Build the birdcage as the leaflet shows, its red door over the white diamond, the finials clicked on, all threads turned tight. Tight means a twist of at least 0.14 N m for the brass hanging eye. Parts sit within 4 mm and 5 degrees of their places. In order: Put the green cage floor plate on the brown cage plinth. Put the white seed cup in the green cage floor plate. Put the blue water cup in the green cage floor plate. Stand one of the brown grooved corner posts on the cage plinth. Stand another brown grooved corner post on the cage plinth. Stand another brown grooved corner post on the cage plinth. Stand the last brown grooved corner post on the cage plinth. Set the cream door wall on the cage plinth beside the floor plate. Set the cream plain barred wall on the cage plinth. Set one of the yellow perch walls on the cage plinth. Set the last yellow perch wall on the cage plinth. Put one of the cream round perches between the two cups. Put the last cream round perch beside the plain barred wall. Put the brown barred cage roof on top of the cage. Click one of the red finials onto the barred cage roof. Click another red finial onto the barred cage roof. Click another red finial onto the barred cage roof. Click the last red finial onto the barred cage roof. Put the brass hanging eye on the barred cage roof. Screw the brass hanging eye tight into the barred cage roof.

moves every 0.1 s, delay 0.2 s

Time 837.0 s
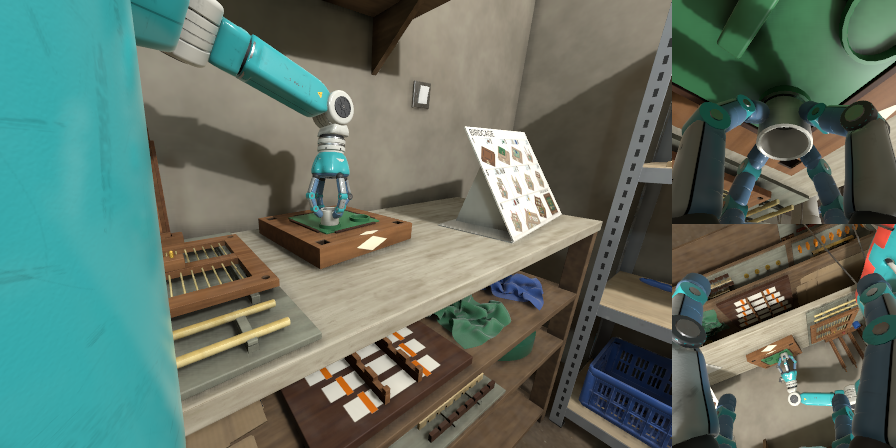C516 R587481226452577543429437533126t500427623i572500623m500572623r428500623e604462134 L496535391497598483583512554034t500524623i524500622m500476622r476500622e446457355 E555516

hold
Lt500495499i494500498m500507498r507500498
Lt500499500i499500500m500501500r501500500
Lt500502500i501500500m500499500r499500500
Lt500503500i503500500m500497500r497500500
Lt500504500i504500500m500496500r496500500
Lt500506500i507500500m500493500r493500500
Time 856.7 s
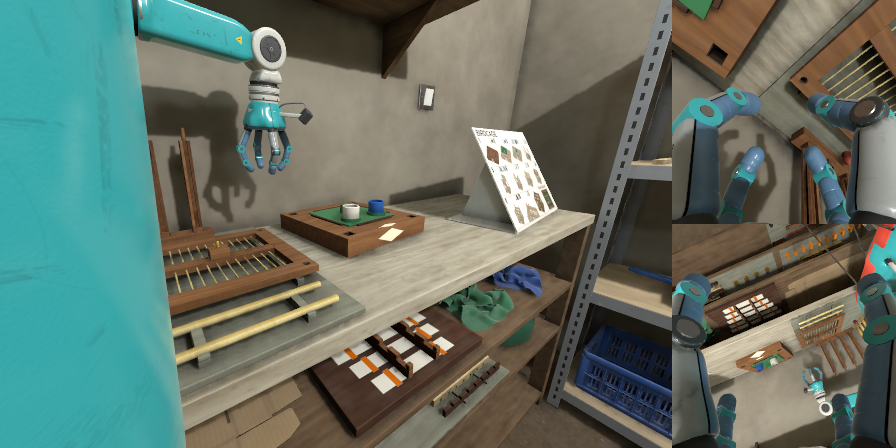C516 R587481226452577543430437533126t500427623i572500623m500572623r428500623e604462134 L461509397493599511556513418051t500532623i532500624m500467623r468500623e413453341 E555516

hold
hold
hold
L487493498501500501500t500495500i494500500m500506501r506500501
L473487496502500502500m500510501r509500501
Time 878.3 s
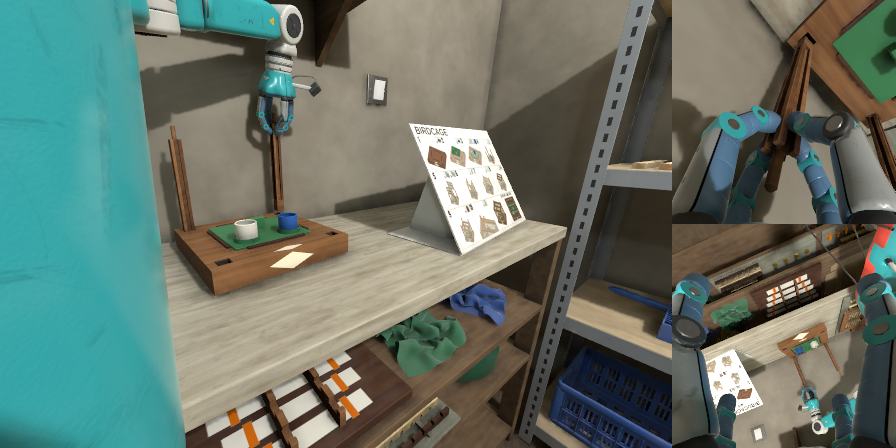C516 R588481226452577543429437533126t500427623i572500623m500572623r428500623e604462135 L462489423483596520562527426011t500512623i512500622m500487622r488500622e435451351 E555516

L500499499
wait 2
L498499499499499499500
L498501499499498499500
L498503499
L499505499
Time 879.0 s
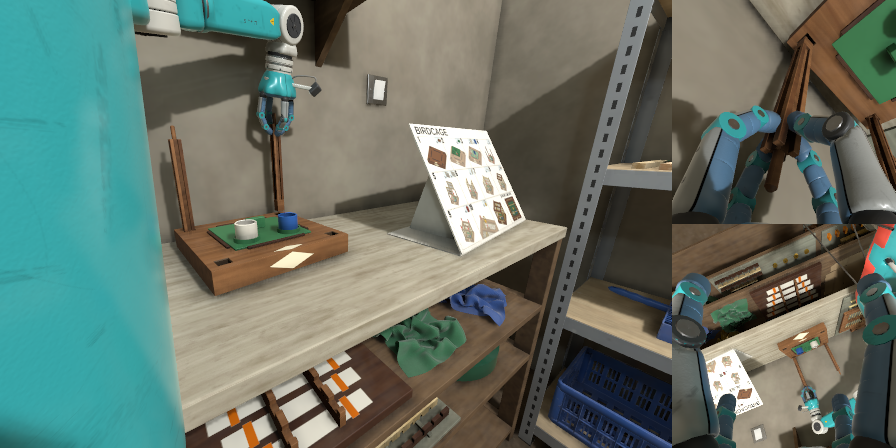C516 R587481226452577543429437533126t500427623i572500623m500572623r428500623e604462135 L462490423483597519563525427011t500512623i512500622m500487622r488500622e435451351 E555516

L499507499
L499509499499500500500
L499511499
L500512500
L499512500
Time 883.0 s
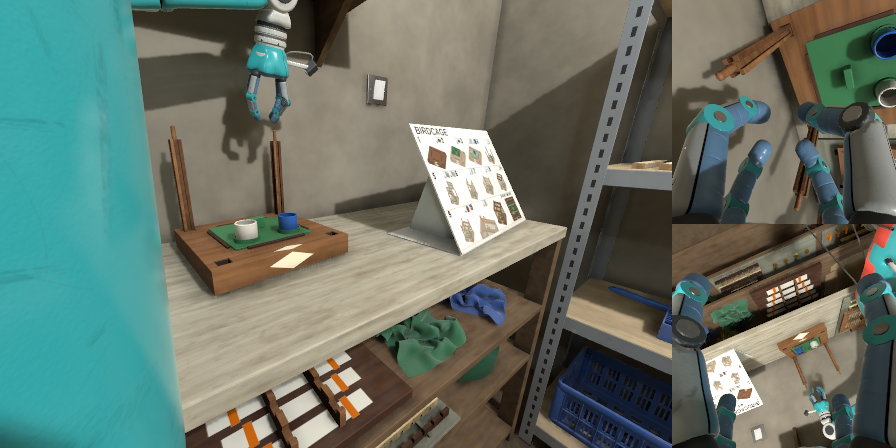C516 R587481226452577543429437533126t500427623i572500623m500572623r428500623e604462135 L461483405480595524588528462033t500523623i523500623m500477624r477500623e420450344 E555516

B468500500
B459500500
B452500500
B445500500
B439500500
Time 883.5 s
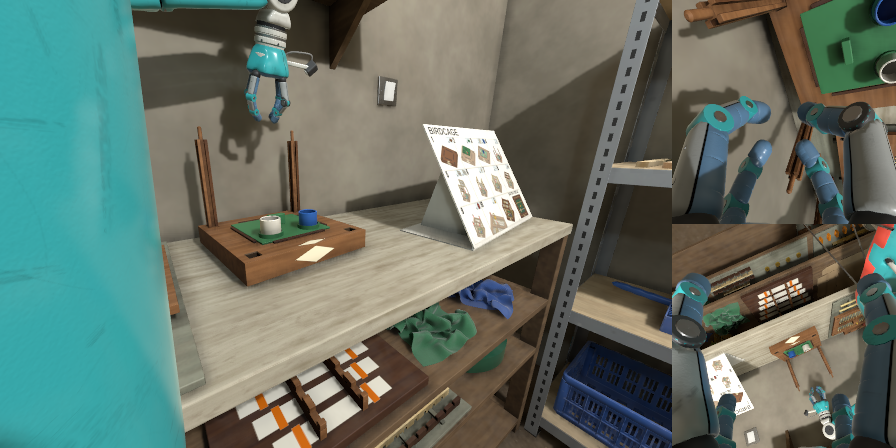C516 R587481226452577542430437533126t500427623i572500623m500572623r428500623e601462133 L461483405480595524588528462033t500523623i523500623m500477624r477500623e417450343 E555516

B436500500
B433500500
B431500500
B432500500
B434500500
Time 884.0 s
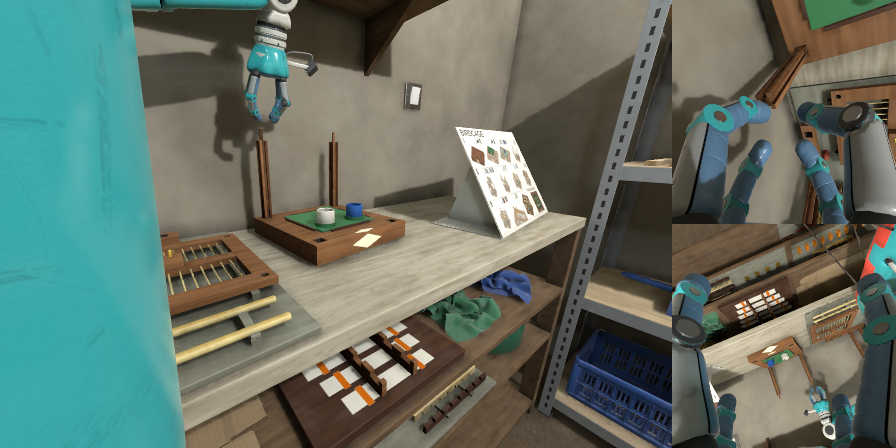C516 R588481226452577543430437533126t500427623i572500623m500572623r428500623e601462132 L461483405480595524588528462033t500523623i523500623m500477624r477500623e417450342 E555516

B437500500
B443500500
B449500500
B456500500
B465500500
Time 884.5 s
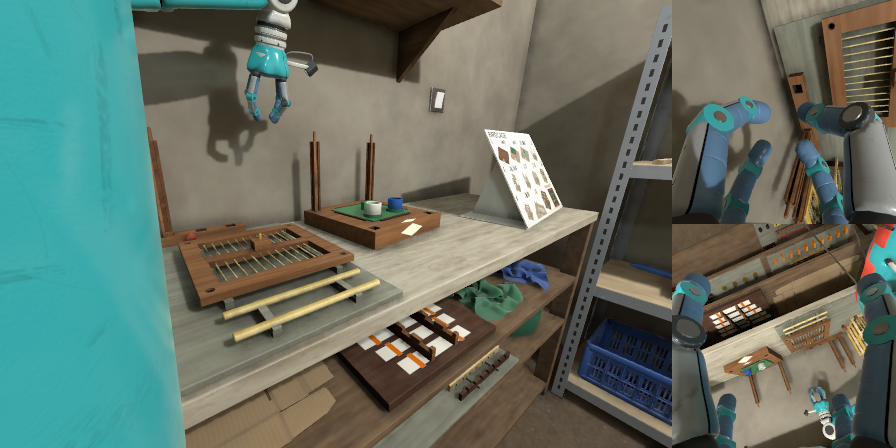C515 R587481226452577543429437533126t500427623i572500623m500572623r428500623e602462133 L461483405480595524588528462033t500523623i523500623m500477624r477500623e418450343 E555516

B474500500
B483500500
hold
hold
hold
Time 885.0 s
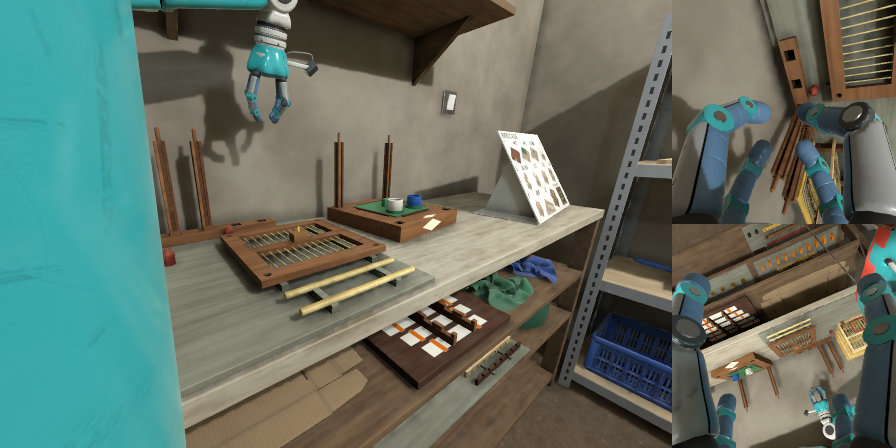C515 R587481226452577543429437533126t500427623i572500623m500572623r428500623e604462135 L461483405480595524588528462033t500523623i523500623m500477624r477500623e420450345 E555516

L498499498502496499500
L495499495503491498500
L494501494504488497500
L494501494506486497500
L494501494506484497500
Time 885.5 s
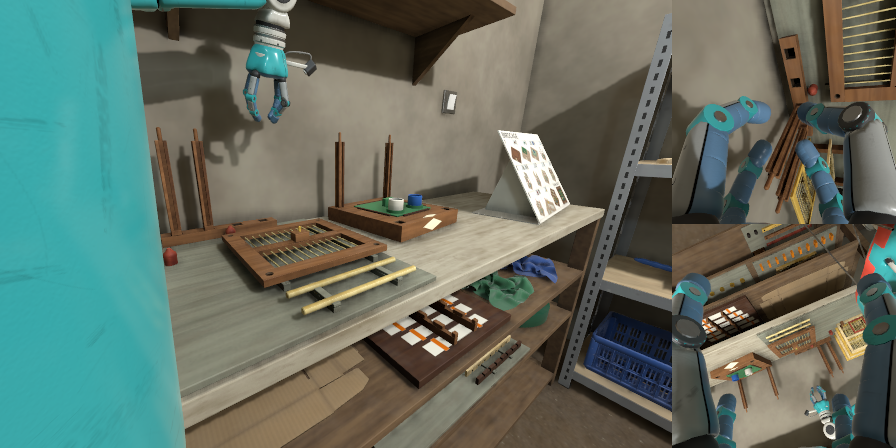C516 R588481226452577543429437533126t500427623i572500623m500572623r428500623e604462135 L460483403480595525591527470033t500523623i523500623m500477624r477500623e418450343 E555516

L493501493506484497500
L491501493506484496500
L488500492506484496500
L483500491506484496500
L477500491506484496500
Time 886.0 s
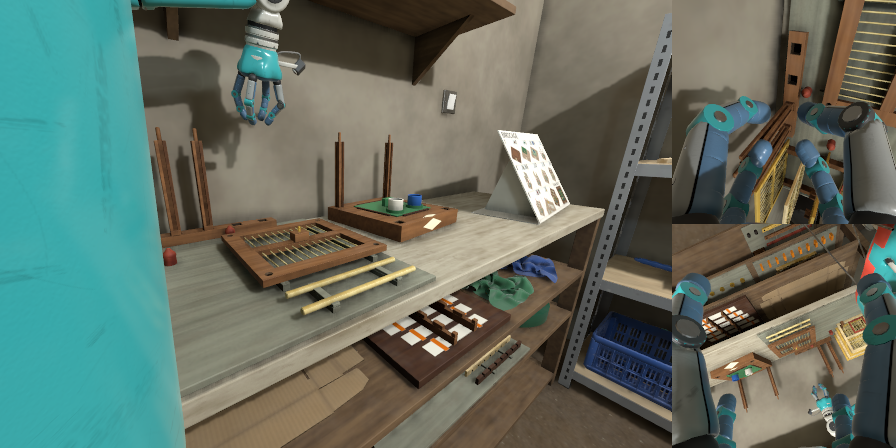C516 R588481226452577543429437533126t500427623i572500623m500572623r428500623e604462135 L457484401478593529597523498033t500523623i523500623m500477624r477500623e413451341 E555516

L471499491506485496500
L468499491506485496500
L466501494506485496500
L466503499506485496500e481507483
L467504503506485495500
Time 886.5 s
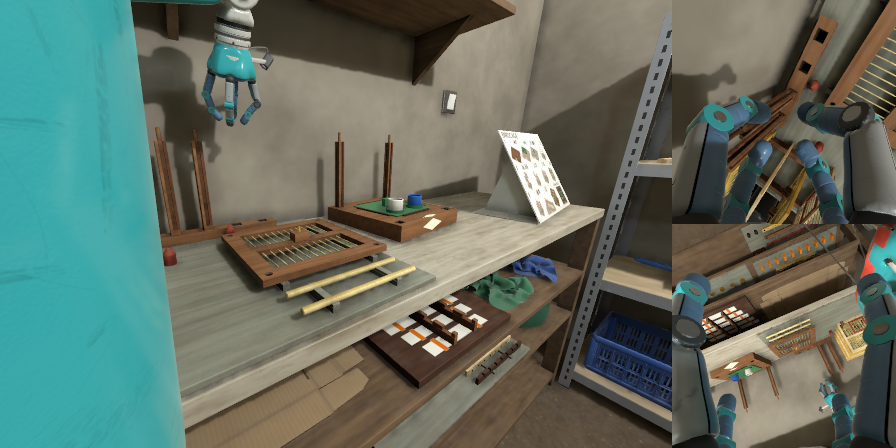C516 R587481226452577543429437533126t500427623i572500623m500572623r428500623e604462135 L442484396476591534594513532033t500523623i523500623m500477624r477500623e400452331 E555516

L470505507506486495500
L475505507505489497500
L482504505504492498500
L490502503502495498500
hold
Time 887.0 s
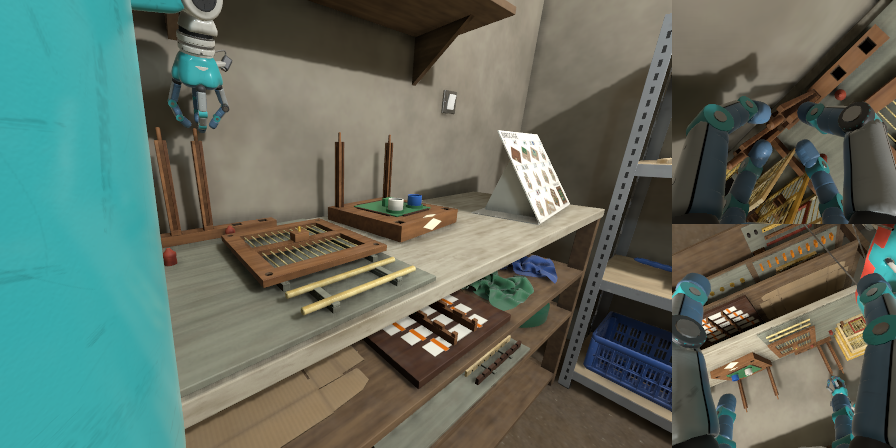C516 R587481226452577543429437533126t500427623i572500623m500572623r428500623e604462135 L427487398474589537584502554033t500523623i523500623m500477624r477500623e395454325 E555516

L500499500500500500500
hold
L500500499
L499506499
L499513499
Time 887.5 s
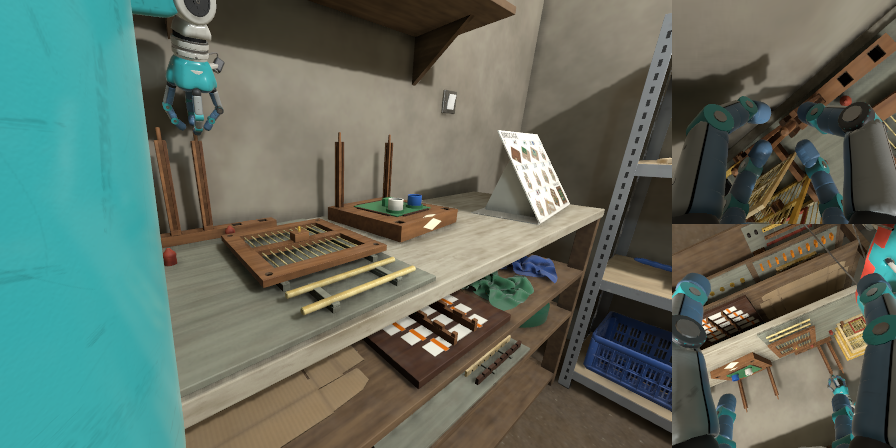C516 R587481226452577543429437533126t500427623i572500623m500572623r428500623e604462135 L425488399474589537582500557033t500523623i523500623m500477624r477500623e394455324 E555516

L499516499
L500516500501501500500
L500516500e498504499
L499516499
L499509499
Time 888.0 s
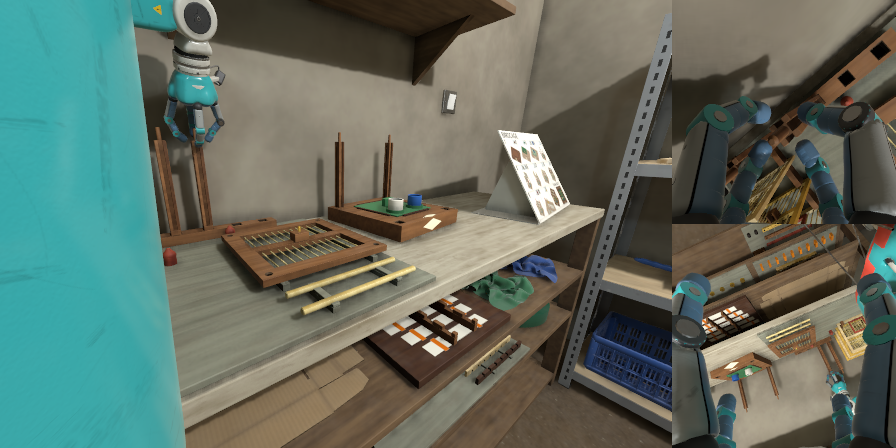C516 R588481226452577543429437533126t500427623i572500623m500572623r428500623e604462135 L425496399474589538582500557033t500523623i523500623m500477624r477500623e393455323 E555516

L499502499
hold
hold
Lt500496500i495500500m500505500r504500500
Lm500506500r505500500
Lt500496500i494500500m500506500r505500500
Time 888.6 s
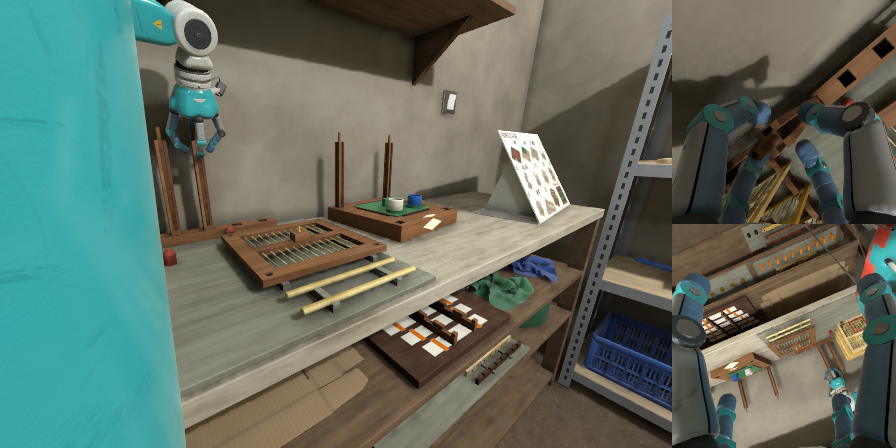C516 R588481226452577543429437533126t500427623i572500623m500572623r428500623e604462135 L425499399474589538582500557033t500523623i523500623m500477624r477500623e392456322 E555516

Lt500496501i494500500m500506500r505500500
Lt500496501i494500500m500506500r505500500
Lt500495500i494500500m500506500r505500500
Lt500494499i499500499m500507499r500500499
Lt500494499m500502499r500500499
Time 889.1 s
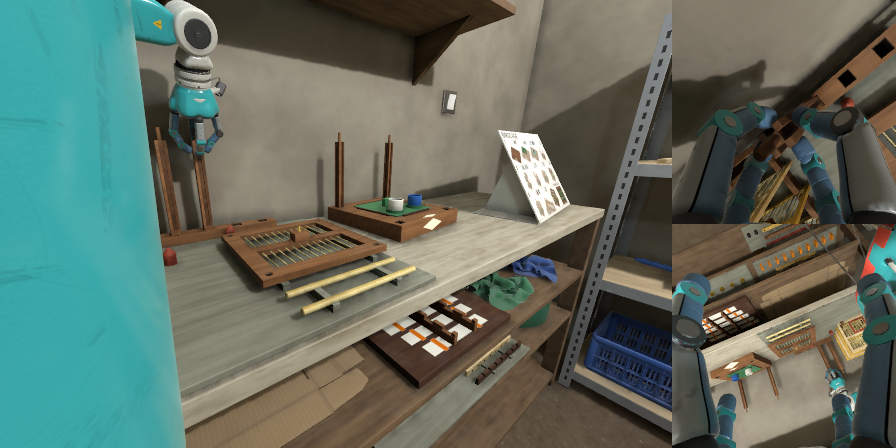C516 R588481226452577543429437533126t500427623i572500623m500572623r428500623e604462135 L425499399474589538582500557018t500516624i516500624m500485624r483500624e392456322 E555516

Lt500496498i490500496m500508496r508500497
Lt500490494i481500491m500517490r517500492
Lt500485490i474500485m500525484r524500486
Lt500485491i474500484m500525484r525500485
L499497500r524500486
L499490500i476500485m500523485
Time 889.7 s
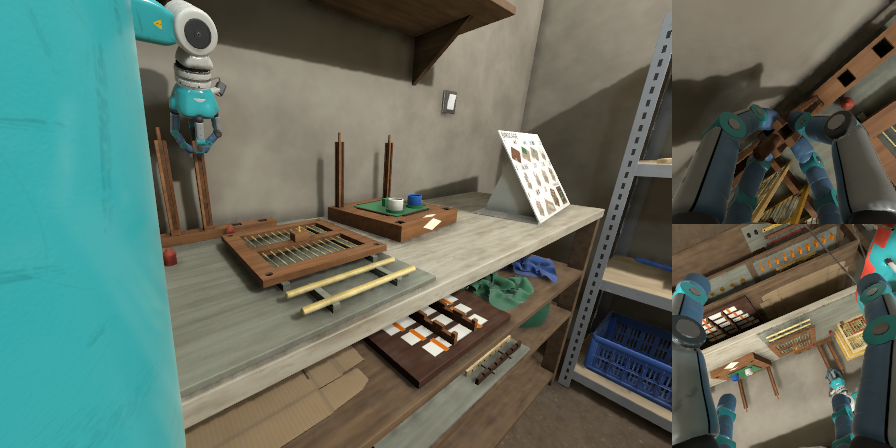C516 R588481226452577543429437533126t500427623i572500623m500572623r428500623e604462135 L425499399474589538582500557011t500513623i514500624m500488623r484500623e392456323 E555516

L500482500
L500478500
L501479501
L512486501500505501500
L524492502499510502500
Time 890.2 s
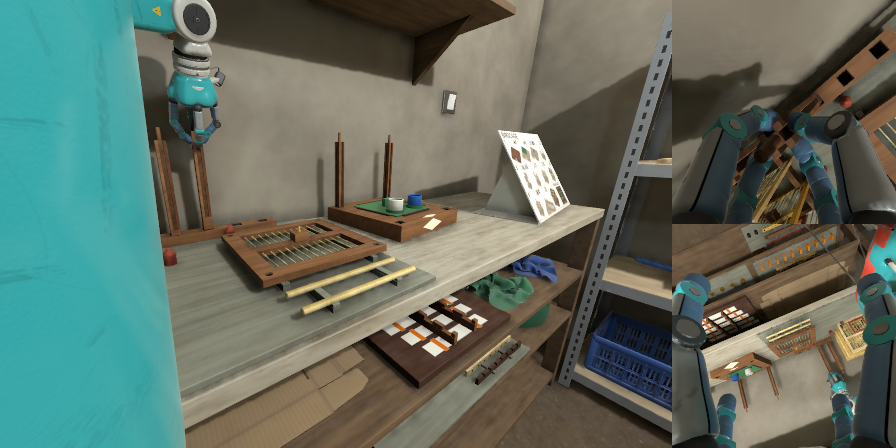C516 R587481226452577543429437533126t500427623i572500623m500572623r428500623e604462135 L425492399474589538582500557011t500512622i512500623m500488623r486500623e393455323 E555516

L536494503499513502500
L542494503499516502500
L545494502498517501500i478499487m499523485
L546495501498517501500
L546495502498518501500
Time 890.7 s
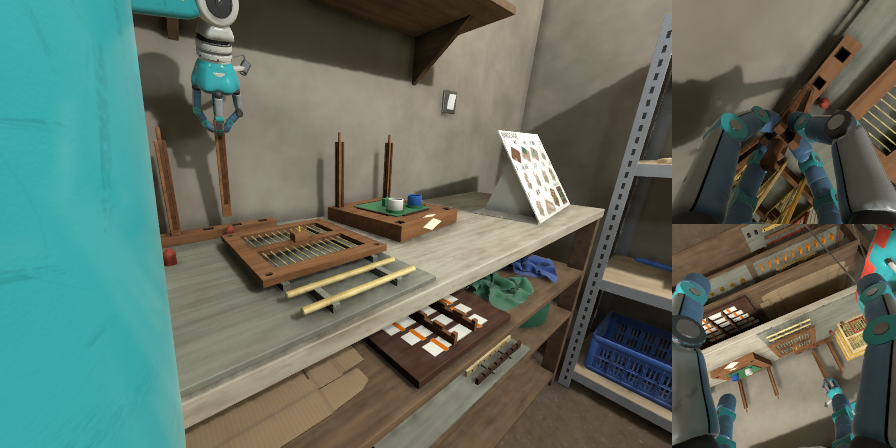C516 R587481226452577543429437533126t500427623i572500623m500572623r428500623e604462135 L442488400480589541593503537011t500512622i512500623m500488623r486500623e401453331 E555516

L546495503497518501500
L546496503497517501500
L546496503498517501500
L546496502498518500500
L546496502497518500500
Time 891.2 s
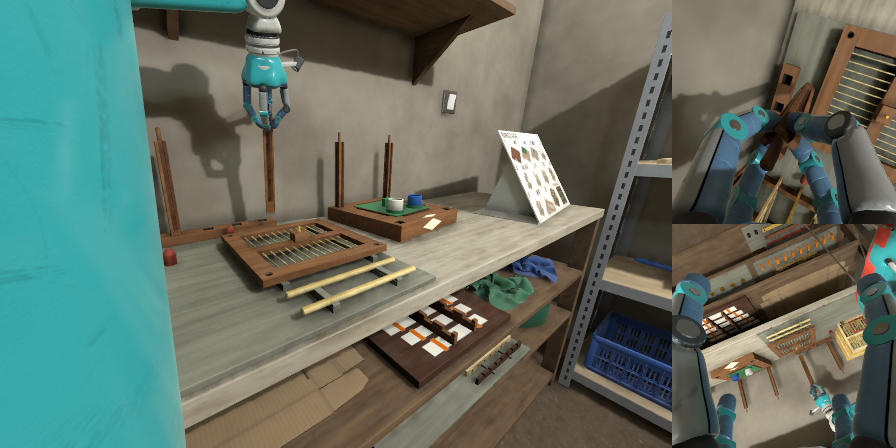C516 R587481226452577543429437533126t500427623i572500623m500572623r428500623e604462134 L468487402492591541600507504011t500512622i512500623m500488623r486500623e414451341 E555516

L546496502497517501500e531495514
L546497502497517501500
L546497501498518500500i478499487m499523485r523499486
L546499501497518500500i478499487m499523485r523499486
L546498501497517500500i478499487m499523485r523499486
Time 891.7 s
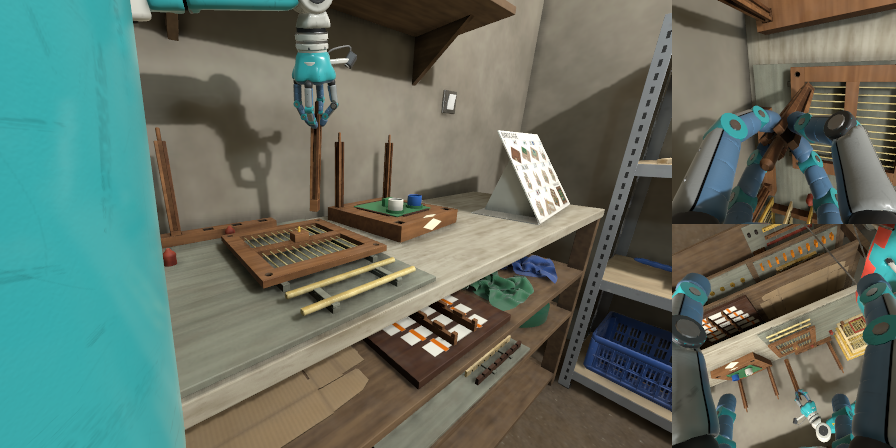C516 R588481226452577543429437533126t500427623i572500623m500572623r428500623e604462134 L494486403504593537595508471011t500512622i512500623m500488623r486500623e432449349 E555516

L547498500497517500500i478499487m498523485r523499486
L546499499497517500500i478499487m498523485r523499486
L545500499497517500500i478499487m498523485r523499486
L543502498496517499500i478499487m498523485r523499486
L540504498496516499500i479499487m498523485r523499486
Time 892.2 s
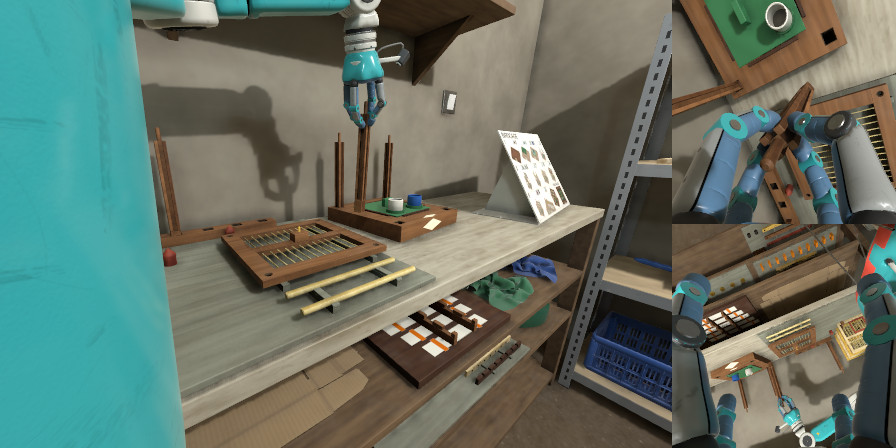C516 R588481226452577543429437533126t500427623i572500623m500572623r428500623e604462134 L518486403513595529582506444011t500512622i512500623m500488623r486500623e449449352 E555516

L531505499498512500500i479499487m498523485r523499486
L521506499499509500500i479499487m498523485r523499486
L509503500499505499500i479499487m498523485r523499486
Li479499487m498523485r523499486
L499498500i479499487m498523485r523499486
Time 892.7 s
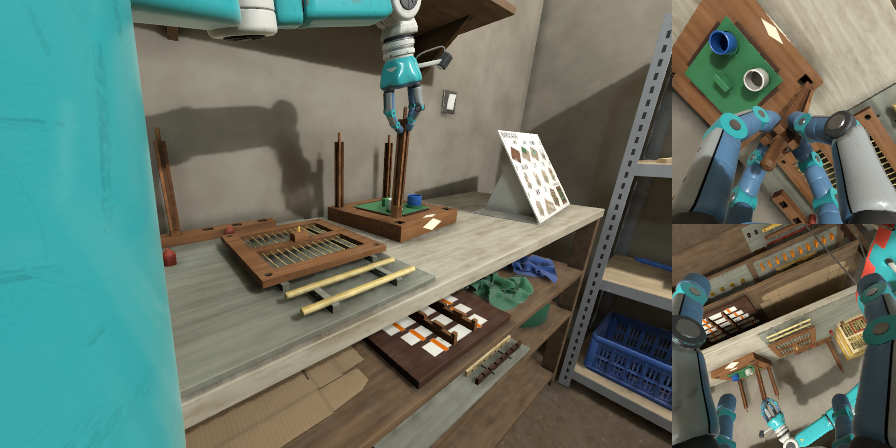C516 R588481226452577543429437533126t500427623i572500623m500572623r428500623e604462134 L538489402520596518564501423011t500512622i512500623m500488623r486500623e468453352 E555516

Li479499488m498523485r523499486
Li479499488m498523485r523499486
L498499500501499500500i479499488m498523485r523499486
L498500500502498499500i479499488m498523485r523499486
L498501500i479499488m498523485r523499486e494496499
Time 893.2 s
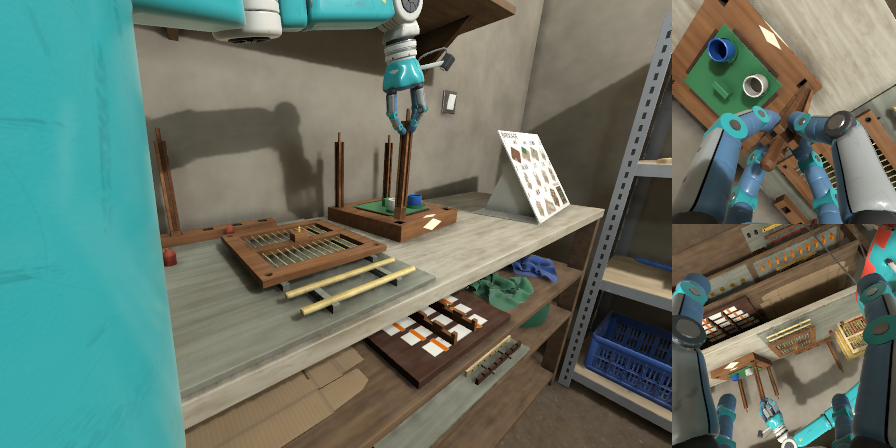C516 R588481226452577543429437533126t500427623i572500623m500572623r428500623e604462134 L538490402520596519565501424011t500512622i512500623m500488623r486500623e468453352 E555516

L498503500501499499500i479499488m498523485r523499486e495498500
L499504500t499486492i479499488m498523485r523499486
L499508500t499486492i479499488m498523485r523499486
L499510499t499486492i479499488m497523485r523499486
L499513499t499486492i479498488m497523485r523499486
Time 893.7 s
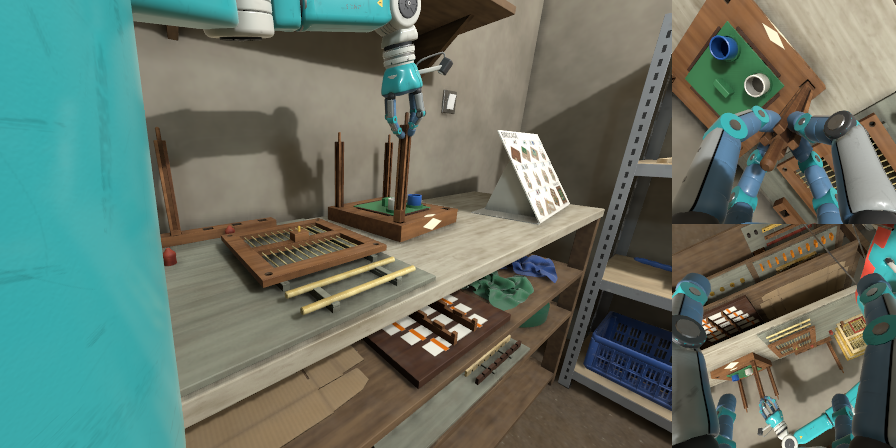C516 R588481226452577543429437533126t500427623i572500623m500572623r428500623e604462135 L538492402521596521566502425011t500512622i512500623m500488623r486500623e466452353 E555516

L499514499t499486492i479498488m497523485r523498486
L499512500t499486492i479498488m497523485r523498486
L499507500t499486492i479498488m497523485r523498486
Lt499486492i479498488m497523485r523498486
Lt499486492i479498488m497523485r523498486
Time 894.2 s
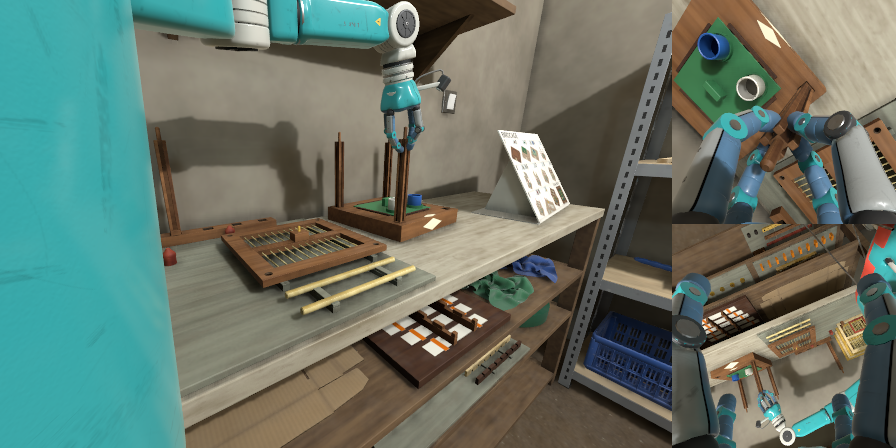C516 R587481226452577543429437533126t500427623i572500623m500572623r428500623e604462135 L537499402521595521566502425011t500512622i512500623m500488623r486500623e464455354 E555516

Lt499486492i479498488m497524485r523498486
Lt499489494i484499491m498518489r518499490
Lt500496498i494500498m499507497r506500497
Lt500501500i501500500m500499500r499500500
Lt500502500i502500500m500498500r498500500
Lt500503500i503500500m500497500r497500500
Lt500504500i503500500m500496500r496500500
Lt500509500i509500499m500491499r491500500
Lt500507500i507500499r494500500
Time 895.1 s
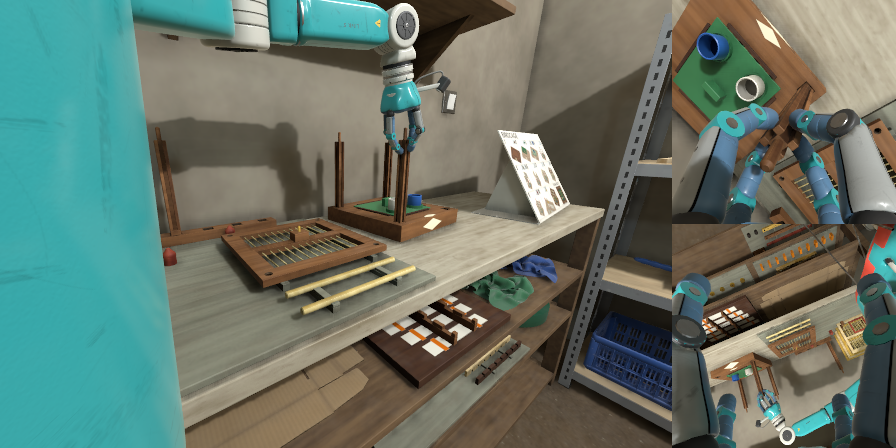C516 R588481226452577543429437533126t500427623i572500623m500572623r428500623e604462135 L537499402521596521566502425017t500516623i516500624m500485624r484500623e465455354 E555516

Lt500504500m500495500
Li502500500
L499497499
L499487499
L499477499
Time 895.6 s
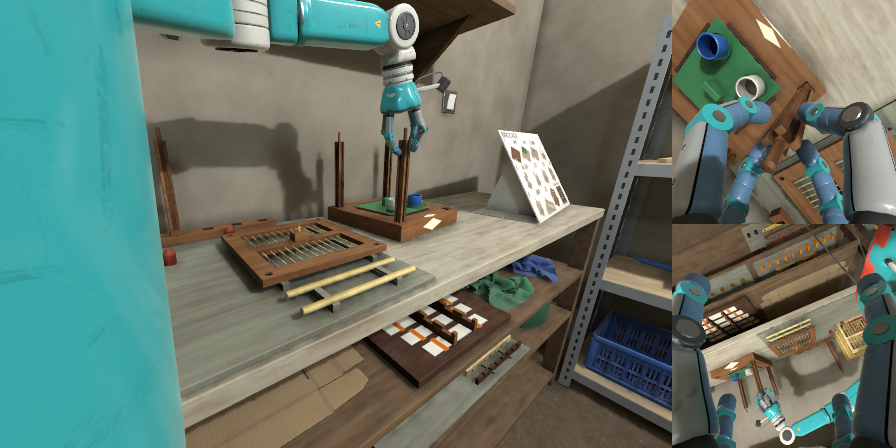C516 R588481226452577543429437533126t500427623i572500623m500572623r428500623e604462135 L538499402521596521566502425032t500523623i523500623m500477623r477500623e465455354 E555516

L500474499
L499475499
L493475496500499500500
L484476491500497500500
L472484484500491501500
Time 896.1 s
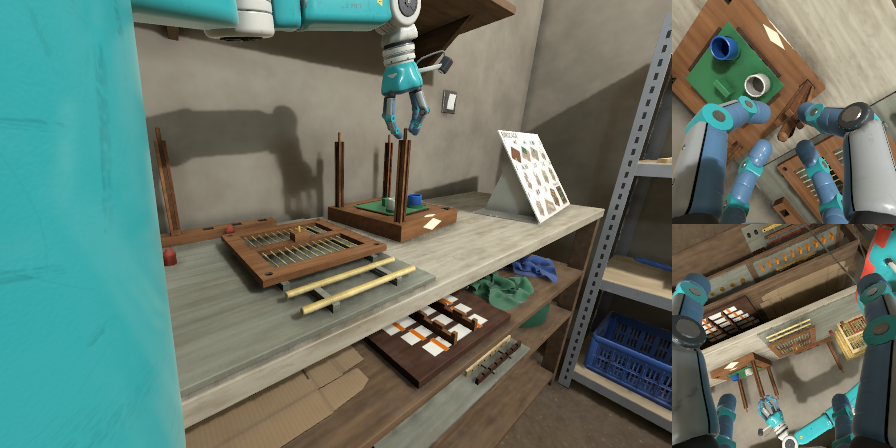C516 R588481226452577543429437533126t500427623i572500623m500572623r428500623e604462134 L537488402521596521566502425032t500523623i523500623m500477623r477500623e465451352 E555516

L462494480499486502500
L457501479499483502500
L457504479500482502500
L457505480500483502500
L459505482499484501500
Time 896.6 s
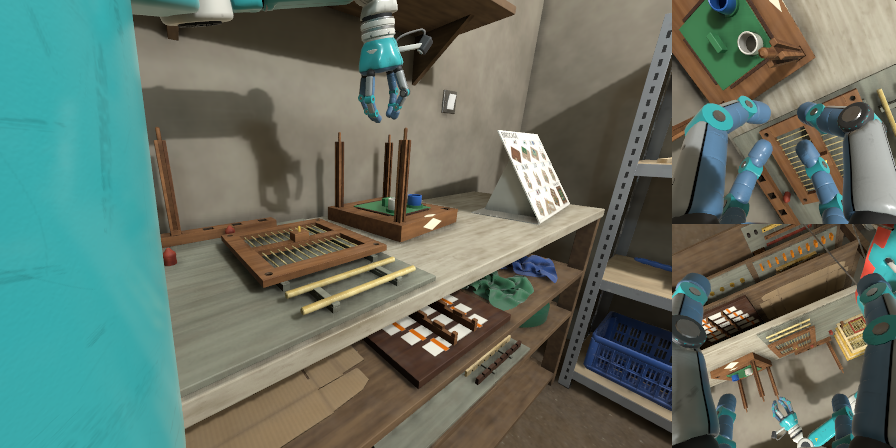C516 R588481226452577543430437533126t500427623i572500623m500572623r428500623e604462135 L522483394515596524579502439032t500523623i523500623m500477623r477500623e449448352 E555516

L466504485499487501500
L476502488500490501500
L487500494
L495500498499498501500
hold
